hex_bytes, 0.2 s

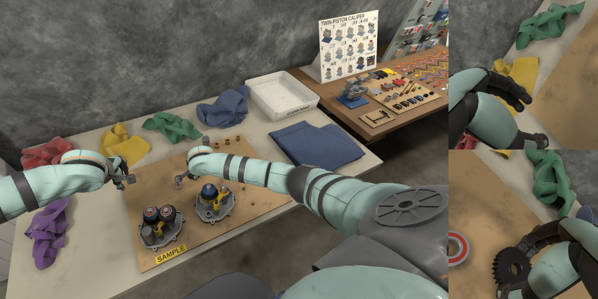R -104 667 474, 0 100 0, -36 0 93, 42, tips 13 12 104, 20 66 105, 5 67 105. L -282 528 348, 0 100 0, 23 0 -97, 38, tips 12 -14 104, 20 -64 105, 5 -64 105. Base. Camera 688, 1 75 66, 100 -1 0

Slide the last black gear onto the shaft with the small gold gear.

7F87F0788800800800A8580080080080080080080080080080080080080080080086C800800800800800800800800800800800800
